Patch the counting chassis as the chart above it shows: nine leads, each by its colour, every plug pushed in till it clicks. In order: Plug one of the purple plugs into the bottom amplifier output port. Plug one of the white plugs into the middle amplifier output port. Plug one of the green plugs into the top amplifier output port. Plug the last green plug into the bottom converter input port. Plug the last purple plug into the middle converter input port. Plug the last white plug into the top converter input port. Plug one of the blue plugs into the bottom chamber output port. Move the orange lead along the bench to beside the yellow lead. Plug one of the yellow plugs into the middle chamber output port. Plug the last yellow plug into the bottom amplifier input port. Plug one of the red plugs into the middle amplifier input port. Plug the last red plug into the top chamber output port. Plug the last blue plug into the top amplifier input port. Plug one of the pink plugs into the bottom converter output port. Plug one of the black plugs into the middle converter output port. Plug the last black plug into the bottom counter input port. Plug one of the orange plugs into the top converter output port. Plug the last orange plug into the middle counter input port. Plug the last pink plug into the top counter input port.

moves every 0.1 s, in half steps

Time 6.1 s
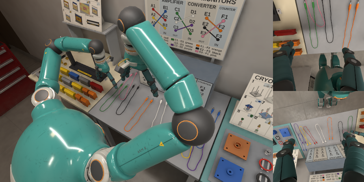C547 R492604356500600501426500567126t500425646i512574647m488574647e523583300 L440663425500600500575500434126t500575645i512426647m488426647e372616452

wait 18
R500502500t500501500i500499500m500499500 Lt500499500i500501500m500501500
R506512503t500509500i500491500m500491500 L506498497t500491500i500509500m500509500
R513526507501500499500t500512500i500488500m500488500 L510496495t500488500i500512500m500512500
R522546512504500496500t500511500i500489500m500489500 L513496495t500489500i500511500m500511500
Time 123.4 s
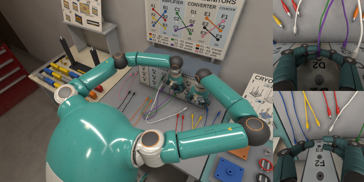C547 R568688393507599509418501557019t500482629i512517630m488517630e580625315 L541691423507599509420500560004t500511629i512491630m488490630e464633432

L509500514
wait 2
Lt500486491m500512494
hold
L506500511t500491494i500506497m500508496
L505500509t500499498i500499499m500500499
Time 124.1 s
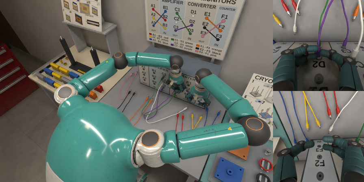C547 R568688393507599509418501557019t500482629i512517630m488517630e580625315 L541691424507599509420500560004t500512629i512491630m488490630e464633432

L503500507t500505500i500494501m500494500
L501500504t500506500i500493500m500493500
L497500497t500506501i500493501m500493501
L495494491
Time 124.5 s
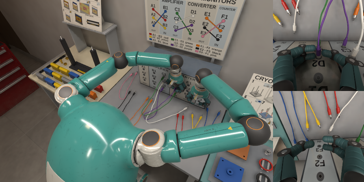C547 R568688393507599509418501557019t500482629i512517630m488517630e580625315 L541691424507599510420500560015t500517629i512485630m488485630e464633432

R497500500500502500500 L492480491m500498500
R497504503500504500500 L488466492i500499500
R491514508501510502500 L479450494
R483522514501520502500 L469440497500498500500t500499500
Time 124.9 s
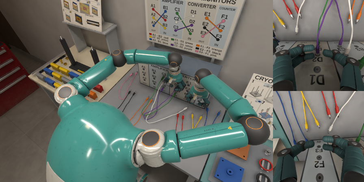C547 R567689393507599509419500559019t500482629i512517630m488517630e580626316 L539685422507599510420500560019t500519630i512482631m488483631e462630433

R475530520501528502500 L461438503500496500500i500501500
R469538525503532503500e498510535 L456444510500494500500
R467538526504534502500 L456462510
R470534524503532500500 L461476509500496500500
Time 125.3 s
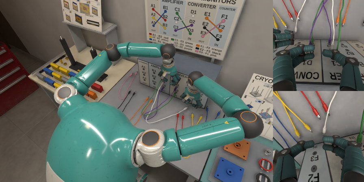C547 R561697399508599510436498577019t500482629i512517630m488517630e580628324 L529672423508599510418501557018t500518630i512483631m488483631e454623439

R478528518501524502500 L469488507e477488516
R486518511501516502500 L481494505498498501500e482486509
R494508505 L491498502e493492503
hold
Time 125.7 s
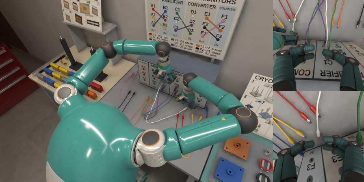C547 R557701402508599510446496584019t500482629i512517630m488517630e579630328 L525670425508599510417501556018t500518630i512483631m488483631e450621441

hold
hold
R499508498500498500500
R497520500500496500500
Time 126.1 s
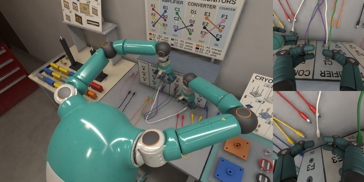C547 R557702402508599510446496584019t500482629i512517630m488517630e579631328 L524670425507599510417500556018t500518630i512483631m488483631e450621441

R497534500500496500500
R497540500502496499500
R497542500502496499500
R497536500
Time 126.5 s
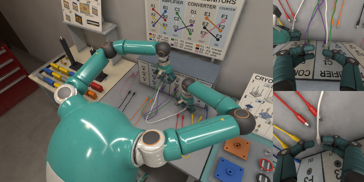C547 R557710402509599510443496582019t500482629i512517630m488517630e579635329 L524670425507599510417500556018t500518630i512483631m488483631e450621441

R500526500
R500516500
R500508500
hold
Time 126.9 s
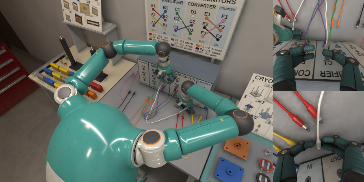C547 R557714402509599510443496582018t500482629i512517630m488517630e579637330 L524670425507599510417500556018t500518630i512483631m488483631e450621441

Rt500505500i500496500m500496500
hold
Rt500505500i500496500m500495500
Rt500503500i500496500m500495500
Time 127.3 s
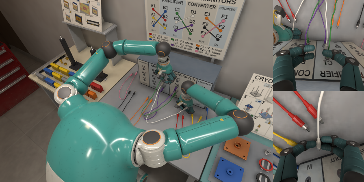C547 R557714402509599510443496582010t500487629i512513630m488513630e579637330 L524670425507599510417500556018t500518630i512483631m488483631e450621441

R500502500t500503500i500496501m500495500
Rt500498500i500496501m500501500
Rt500499500i500501501m500499500
Rt500504497i500498498m500496497
